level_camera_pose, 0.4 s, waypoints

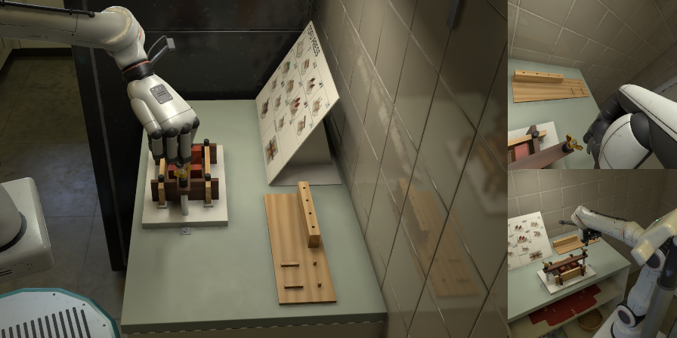R -137 760 970, 1 100 -5, 72 -4 -69, 0, tips 29 63 114, 25 67 176, 9 62 106, -14 57 94, -32 55 85. Base. Camera 950, 2 62 78, 100 -3 0
R466690493501600495572496431000t500500500i500500500m500500500r500500500l500500500 B500500500

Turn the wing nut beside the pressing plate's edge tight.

R468689491501600499595498469000i500501501m500500501
